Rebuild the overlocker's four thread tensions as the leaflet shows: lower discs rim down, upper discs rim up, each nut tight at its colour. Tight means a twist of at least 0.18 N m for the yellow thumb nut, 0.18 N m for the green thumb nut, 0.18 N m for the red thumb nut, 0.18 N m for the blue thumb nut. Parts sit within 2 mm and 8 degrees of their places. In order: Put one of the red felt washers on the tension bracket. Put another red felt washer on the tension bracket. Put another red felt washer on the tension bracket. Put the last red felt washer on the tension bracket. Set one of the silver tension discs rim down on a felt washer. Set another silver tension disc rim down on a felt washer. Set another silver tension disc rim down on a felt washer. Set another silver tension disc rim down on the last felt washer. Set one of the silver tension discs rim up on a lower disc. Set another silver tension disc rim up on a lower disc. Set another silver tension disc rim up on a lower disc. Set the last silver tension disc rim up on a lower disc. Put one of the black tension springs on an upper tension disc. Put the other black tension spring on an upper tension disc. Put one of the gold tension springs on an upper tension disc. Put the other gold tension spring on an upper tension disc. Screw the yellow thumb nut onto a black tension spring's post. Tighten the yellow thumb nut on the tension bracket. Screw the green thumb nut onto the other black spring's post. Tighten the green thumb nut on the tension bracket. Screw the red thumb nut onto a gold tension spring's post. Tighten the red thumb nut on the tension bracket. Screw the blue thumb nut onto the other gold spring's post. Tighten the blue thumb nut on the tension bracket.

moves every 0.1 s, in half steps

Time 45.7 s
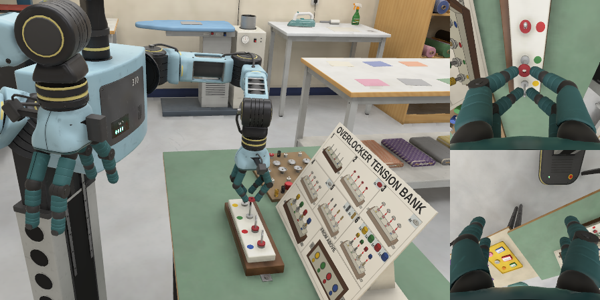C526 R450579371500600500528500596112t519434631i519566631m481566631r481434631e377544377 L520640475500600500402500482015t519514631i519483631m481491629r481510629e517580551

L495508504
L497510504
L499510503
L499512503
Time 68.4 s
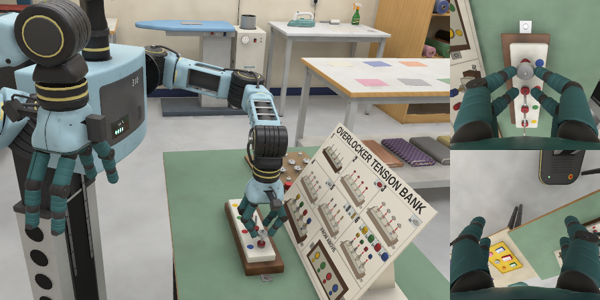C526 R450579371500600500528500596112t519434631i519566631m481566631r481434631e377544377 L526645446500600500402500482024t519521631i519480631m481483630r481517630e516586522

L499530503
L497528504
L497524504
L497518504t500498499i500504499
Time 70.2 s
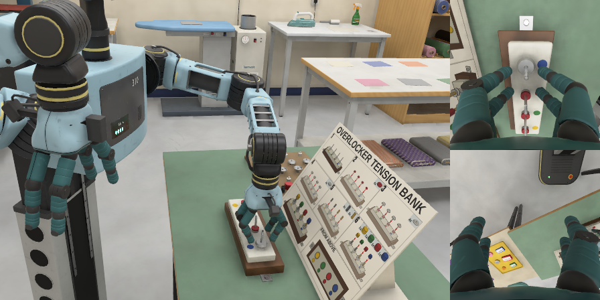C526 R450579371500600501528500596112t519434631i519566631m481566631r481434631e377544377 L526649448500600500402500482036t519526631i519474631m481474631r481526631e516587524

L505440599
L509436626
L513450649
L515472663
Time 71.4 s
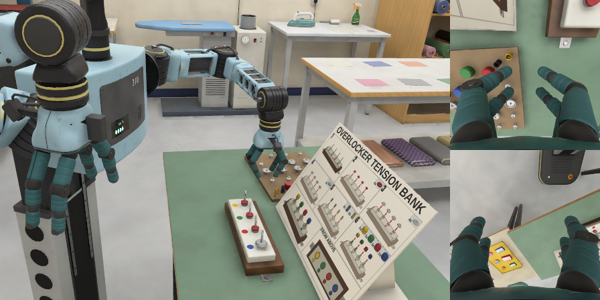C526 R450579371500600501528499596112t519434631i519566631m481566631r481434631e377544377 L536645518500600499402500482037t519526631i519474631m481474631r481526631e498582585

L543530670
L546530666
L545528656
L545526642
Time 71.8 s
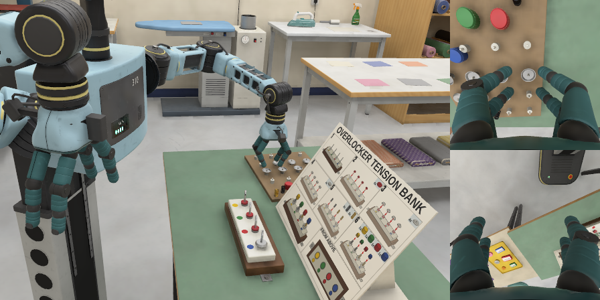C526 R450579371500600500528500596112t519434631i519566631m481566631r481434631e377544377 L542650541500600499402500482037t519526631i519474631m481474631r481526631e486581594

L539522619
L532518596
L523514567
L513512542
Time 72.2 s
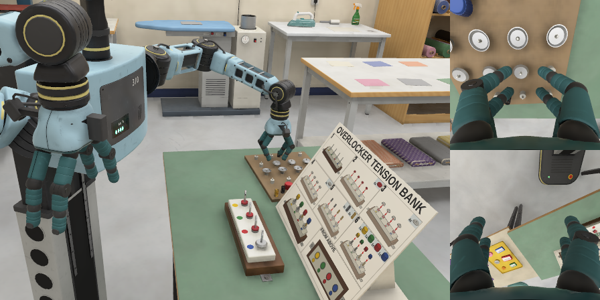C526 R451579371500600500528500596112t519434631i519566631m481566631r481434631e377544377 L548654561500600499402499482037t519526631i519474631m481474631r481526631e483581596

L506506522
hold
hold
L498500501
hold
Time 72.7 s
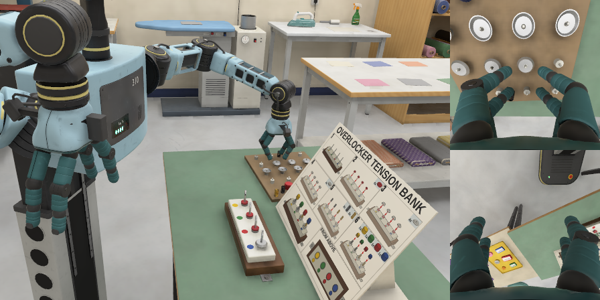C526 R451579371500600500528500596112t519434631i519566631m481566631r481434631e377544377 L549655564500600500402500482037t519526631i519474631m481474631r481526631e482581597

hold
hold
hold
L496498497
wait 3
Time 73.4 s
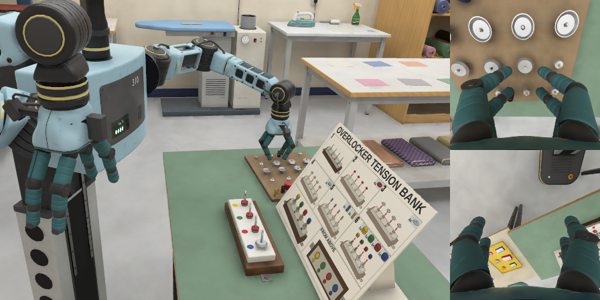C526 R451579371500600500528500596112t519434631i519566631m481566631r481434631e377544377 L549655564500600500402500482037t519526631i519474631m481474631r481526631e482581597

L499508498
L497518499
L497524499
L498526501t500495500i500506500m500504500r500496500
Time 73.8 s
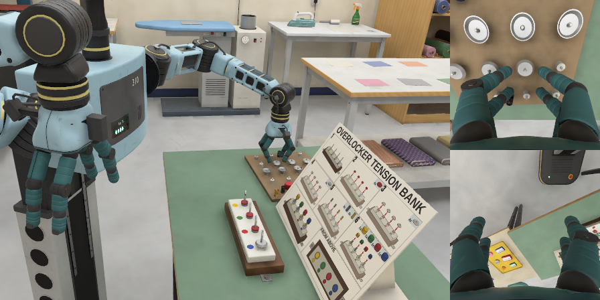C526 R451579371500600500528500596112t519434631i519566631m481566631r481434631e377544377 L549657563500600500402500482036t519526631i519474631m481474631r481526631e483581596

L498520501
L498516501t500495500m500504500r500496500
Lt500495500i500505500m500504500r500496500
Lm500504500r500496500
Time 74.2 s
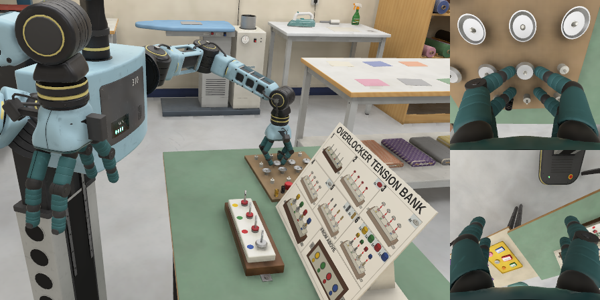C526 R450579371500600500528500596112t519434631i519566631m481566631r481434631e377544377 L549659563500600500402500482026t519521631i519479631m481478631r481522631e483582596

Lt500498499i500503499m500501500r500499500
Lt500496498i500509497m500505498r500495498
Lt500496498i500510496m500506498r500494498
Lt500495499i500510497m500506498r500494498
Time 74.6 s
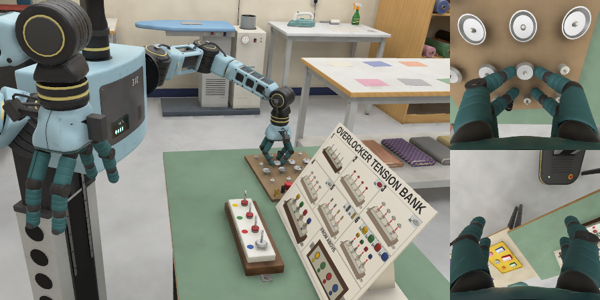C526 R451579371500600500528500596112t519434631i519566631m481566631r481434631e377544377 L549660563500600500402500482024t519520630i519480631m481483630r481517630e483582596

hold
hold
L498496501
L498488501t500496499i500508498m500499500r500501500
L498474501t500497499i500507499m500498501r500502501
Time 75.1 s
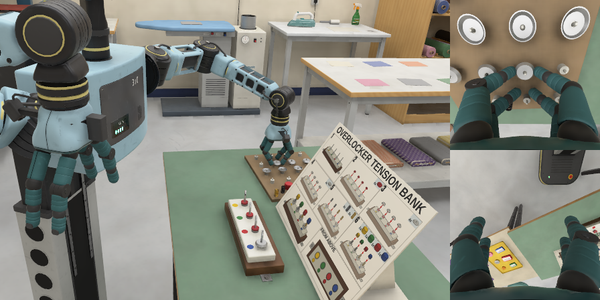C526 R451579371500600500528500596112t519434631i519566631m481566631r481434631e377544377 L549659563500600500402500482024t519520631i519480631m481486629r481514629e483582596

L496464497i500506499
L491460482m500498501r500502501
L488462461r500502501
L482468433
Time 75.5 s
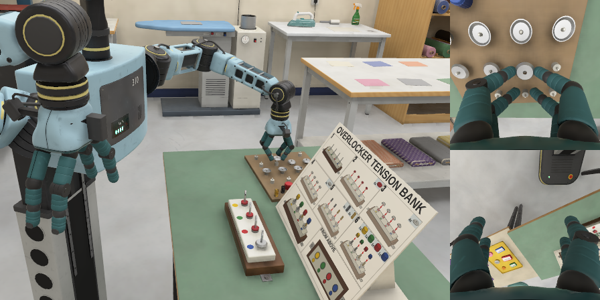C526 R450579371500600500528500596112t519434631i519566631m481566631r481434631e377544377 L548654561500600500402500482024t519520631i519480631m481484630r481516630e483581596

L476472407t500497499i500505498m500499500e526498485
L466472377e539500475
L459470353i500505499e552502464
L453470336e565502451
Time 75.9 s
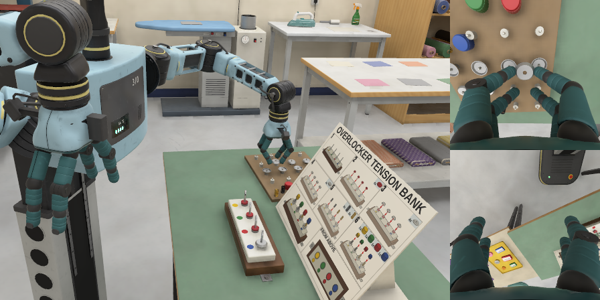C526 R451579371500600500528500596112t519434631i519566631m481566631r481434631e377544377 L545650547500600500402500482024t519520631i519480631m481484630r481517630e487581593

L452470328r500501500
L450470324t500498500
L449470323
L449470323
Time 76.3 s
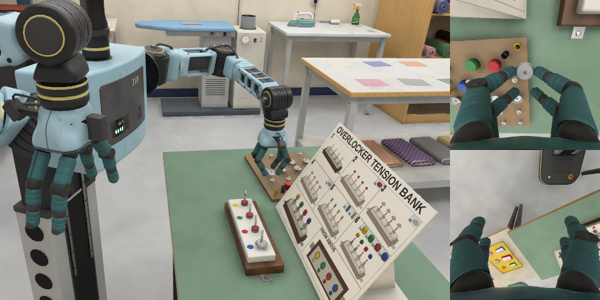C526 R451579371500600500528500596112t519434631i519566631m481566631r481434631e377544377 L539645520500600500402500482024t519520631i519480631m481484630r481517630e500582583

L447470324
L448470325
L448472325
L453476334e551496352
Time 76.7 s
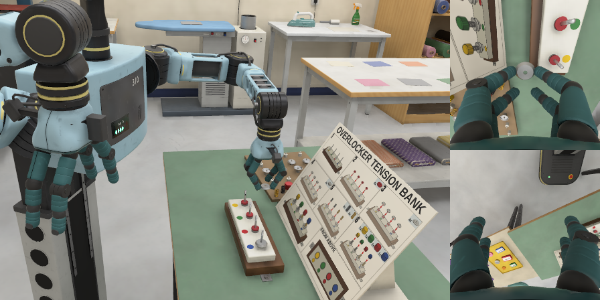C526 R451579371500600500528500596112t519434631i519566631m481566631r481434631e377544377 L531641492500600501402500482024t519520631i519480631m481484630r481517630e513583563

L456484346
L463492371
L468498396
L479502428
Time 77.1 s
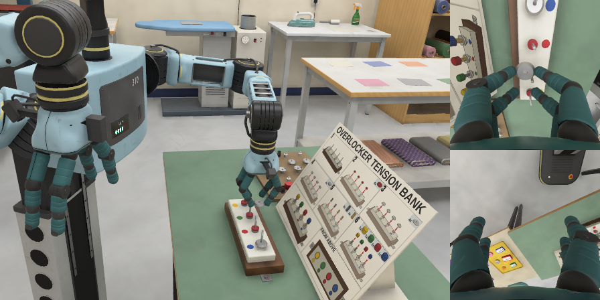C526 R450579371500600500528500596112t519434631i519566631m481566631r481434631e377544377 L524639466500600501402500482024t519520631i519480631m481484630r481517630e518583542

L488506455
L494506478
hold
hold
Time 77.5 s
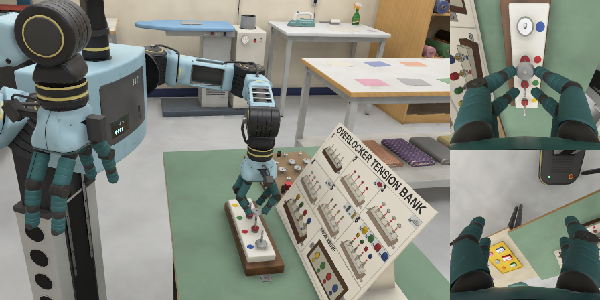C526 R450579371500600500528500596112t519434631i519566631m481566631r481434631e377544377 L523639460500600500402500482024t519520631i519480631m481484630r481517630e518583537

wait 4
L500500504
hold
hold
hold
L497504504
